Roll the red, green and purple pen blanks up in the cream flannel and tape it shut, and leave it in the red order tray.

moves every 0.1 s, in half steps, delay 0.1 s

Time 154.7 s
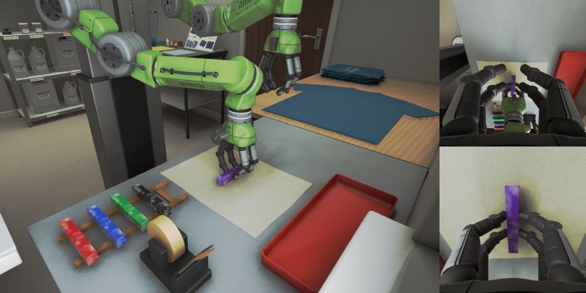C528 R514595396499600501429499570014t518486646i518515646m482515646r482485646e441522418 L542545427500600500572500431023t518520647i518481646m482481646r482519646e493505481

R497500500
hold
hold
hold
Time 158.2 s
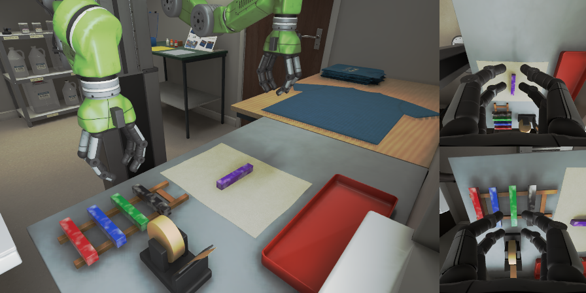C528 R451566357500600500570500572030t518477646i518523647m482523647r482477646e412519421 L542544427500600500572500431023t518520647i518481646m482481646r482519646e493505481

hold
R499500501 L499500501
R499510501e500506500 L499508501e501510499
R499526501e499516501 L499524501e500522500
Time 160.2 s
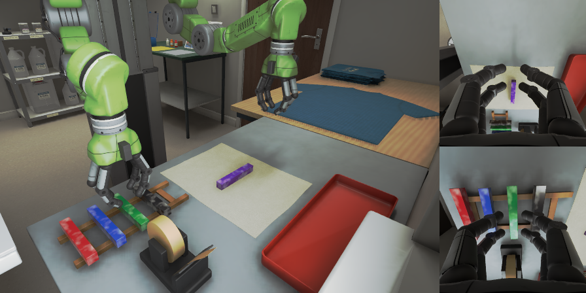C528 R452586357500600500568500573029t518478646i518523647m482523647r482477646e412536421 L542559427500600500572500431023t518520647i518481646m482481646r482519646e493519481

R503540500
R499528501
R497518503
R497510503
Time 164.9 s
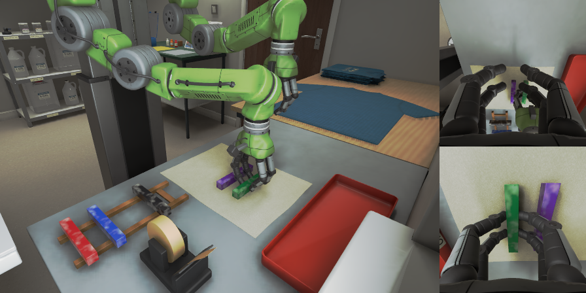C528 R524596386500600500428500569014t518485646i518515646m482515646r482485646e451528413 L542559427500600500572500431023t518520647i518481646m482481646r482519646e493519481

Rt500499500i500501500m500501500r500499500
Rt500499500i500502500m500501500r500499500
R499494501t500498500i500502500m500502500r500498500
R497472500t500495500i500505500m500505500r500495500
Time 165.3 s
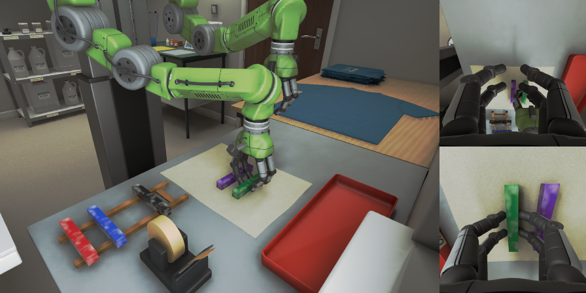C528 R523595386500600500428500569021t518481646i518518646m482518646r482482646e451528413 L542559427500600500572500431023t518520647i518481646m482481646r482519646e493519481

R493450499500504500500
R467444488500516500500
R435454478501528501500i500502500m500502500
R412474470501538501500
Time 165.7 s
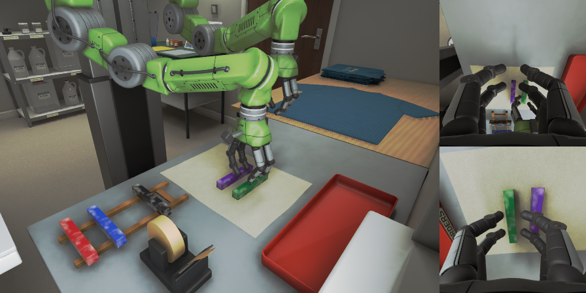C528 R515584383501600500439500579029t518477646i518522647m482522647r482478646e445528413 L542559427499600500572500431023t518520647i518481646m482481646r482519646e493519481

R402488466499544501500e432510507 Le501502499
R399494466500546503500
R400496465501546501500
R400498462501546501500
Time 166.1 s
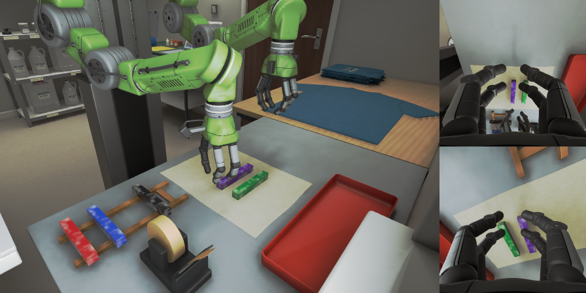C528 R494583376501600500468500595029t518477646i518523647m482523647r482478646e430530415 L542559427500600500572500431023t518520647i518481646m482481646r482519646e493519481

R402496461500546503500
R404496455500546503500
R406496451500546503500
R407496446499546501500
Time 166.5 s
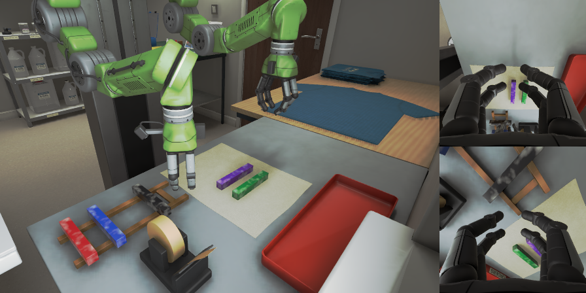C528 R476582367501600500497500600029t518477646i518523647m482523647r482478646e419532418 L542559427500600500572500431023t518520647i518481646m482481646r482519646e493519481

R411496445499546501500
R411494442500546503500
R413494441500546503500
R414494439499546501500
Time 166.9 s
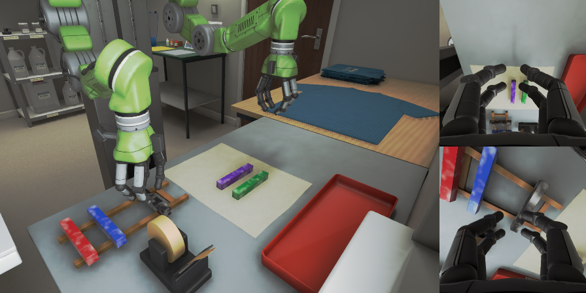C528 R458581355501600501530499595029t518477646i518523647m482523647r482478646e415532417 L542559427500600500572500431023t518520647i518481646m482481646r482519646e493519481

R414494439499546501500
R414494439499544501500
R416494443500544503500
R427494452500538503500
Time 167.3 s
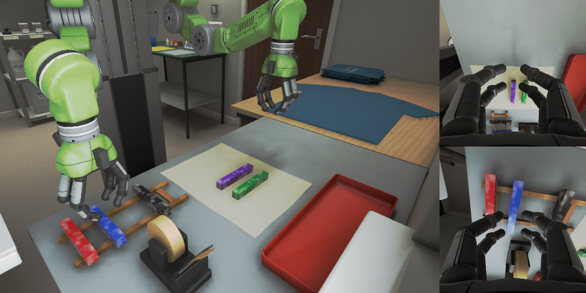C528 R438580340500600501562499578029t518477646i518523647m482523647r482478646e414532413 L542559427500600500572500431023t518520647i518481646m482481646r482519646e493519481

R444496463499530501500
R467498479499518501500
hold
hold
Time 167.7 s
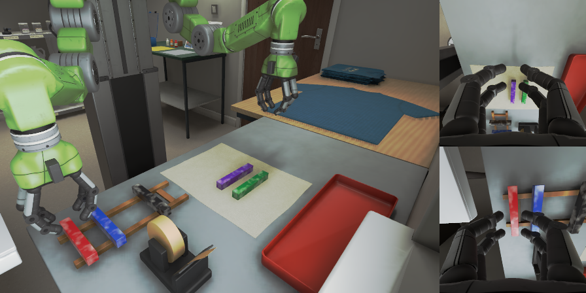C528 R432579336500600501571500571029t518477646i518523647m482523647r482478646e413532409 L542559427500600500572500431023t518520647i518481646m482481646r482519646e493519481

hold
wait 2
R500498503
hold
hold
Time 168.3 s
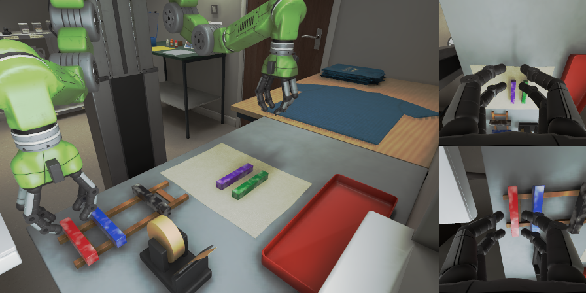C528 R432579337500600500570500571029t518477646i518523647m482523647r482478646e413532409 L542559427500600500572500431023t518520647i518481646m482481646r482519646e493519481

R506528503499496499500t500499500
R511556503499492499500t500503500i500494499m500494499r500505499
R510556501t500500501i500499500m500499500r500500501
R503542500t500502500i500495499m500495499r500504499
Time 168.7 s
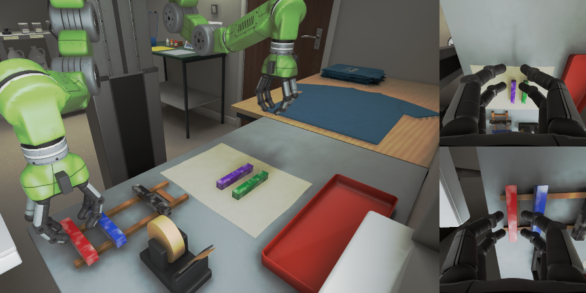C528 R434589336500600500568500573026t518478646i518520646m482520646r482479646e413535410 L542559427500600500572500431023t518520647i518481646m482481646r482519646e493519481

R499530501t500499500i500502500m500502500r500498500
R499520501t500499500r500498500
Ri500503501m500503501
R499502504
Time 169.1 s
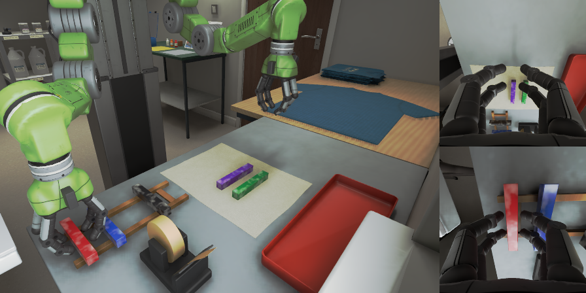C528 R434593336500600500568500573028t518478646i518522646m482521646r482478646e413537411 L542559427500600500572500431023t518520647i518481646m482481646r482519646e493519481

hold
hold
Rt500502500i500497500m500497500r500502500
Rt500505500i500494500m500494500r500504500
Rr500504500
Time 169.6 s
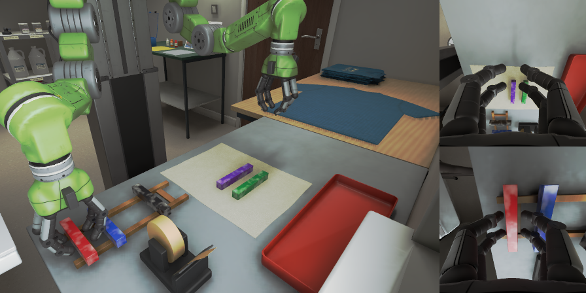C528 R434593337500600500568500573024t518480646i518520647m482520647r482479646e413537411 L542559427500600500572500431023t518520647i518481646m482481646r482519646e493519481

Rt500505500i500494500m500494500r500504500
Rt500505500r500504500
Rt500500501i500499500r500504500
Rt500509496i500485494m500486494r500513495
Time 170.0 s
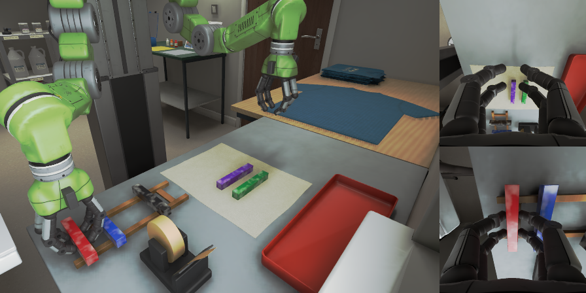C528 R434593337500600500568500573018t518483647i518517647m482516647r482482647e413537411 L542559427500600500572500431023t518520647i518481646m482481646r482519646e493519481

Rt500518491i500472486m500473486r500525488
Rt500520490i500470484m500471484r500528486
Rt500518491i500473486m500473486r500525487
R500494500t500518491i500472486r500526487
R500476500t500519491i500472485m500472486
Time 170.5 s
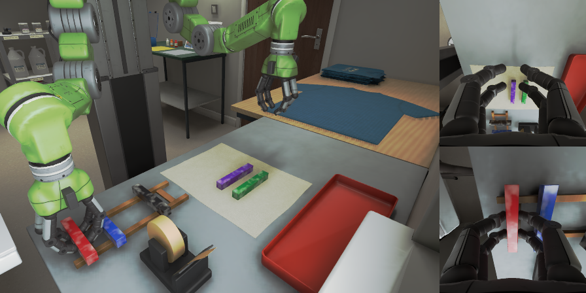C528 R434593337500600500568500573014t518485646i518515646m482514646r482484646e413537411 L542559427500600500572500431023t518520647i518481646m482481646r482519646e493519481

R504458507500498500500t500520491i500470484m500471485r500528486
R524454526500484500500t500520490i500469483m500470484r500529485
R547460549500468500500
R566478567500458500500
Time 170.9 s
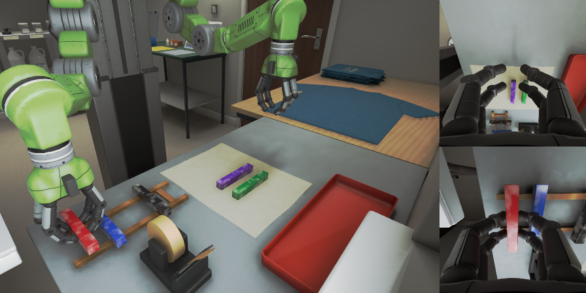C528 R438586340500600500562500578014t518485646i518515646m482514646r482484646e413535414 L542559427500600500572500431023t518520647i518481646m482481646r482519646e493519481

R575492575500452500500
R578500578501450501500
R579502579503450500500
R578502578501450499500
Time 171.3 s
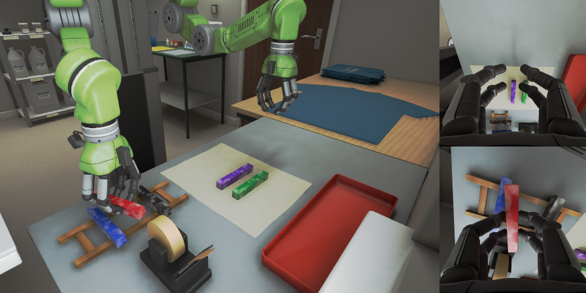C528 R454584356499600500531501595014t518485646i518515646m482514646r482484646e413534420 L542559427500600500572500431023t518520647i518481646m482481646r482519646e493519481

R578502578501450499500
R576502579501450499500
R578502578501450499500
R579502579501448499500
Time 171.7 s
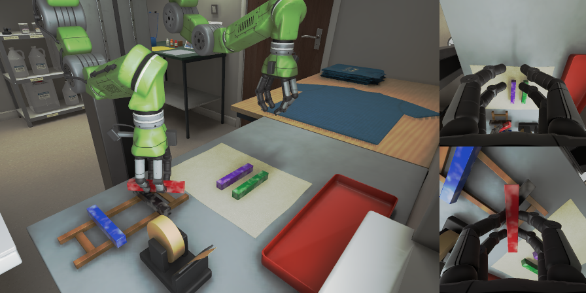C528 R470585372499600500495500600014t518485646i518515646m482514646r482484646e414535423 L542559427500600500572500431023t518520647i518481646m482481646r482519646e493519481

R579500579501448499500
R579500579501450499500
R581500578501450499500
R579502576501450499500
